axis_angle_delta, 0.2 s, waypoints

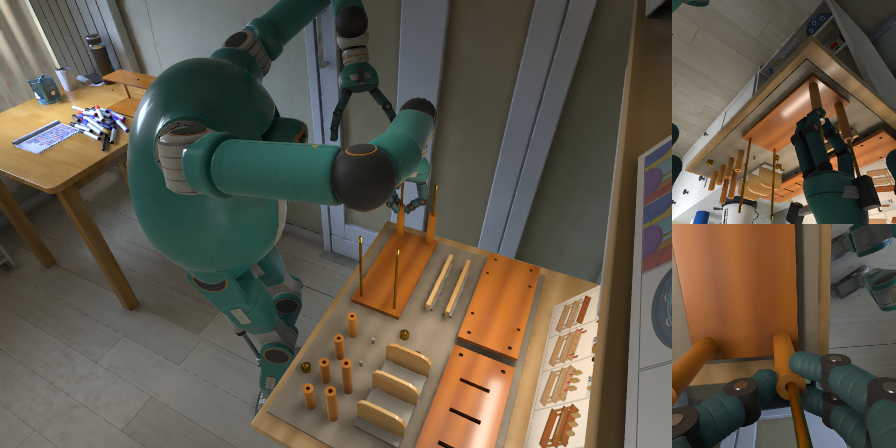R 415 -76 110, -6 4 -100, -90 43 7, 6, tips 0 -11 144, 12 11 146, -12 12 145. L 328 34 249, 12 -48 -87, 98 20 3, 126, tips 0 75 145, 12 -74 147, -12 -74 147. Base. Camera 323 -867 753, -6 75 -66, 100 4 -5

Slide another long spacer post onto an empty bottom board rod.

right position: 0.0 0.0 -0.2; rotation: -0.59 0.81 -0.03 0.1; gripper: 0.5; thumb: 0.0 -0.1 0.0; index: 0.0 0.1 0.0; middle: 0.0 0.1 0.0
left position: 0.0 0.0 0.0; rotation: 0.51 -0.10 -0.85 0.1
base: 0.0 0.0 0.0
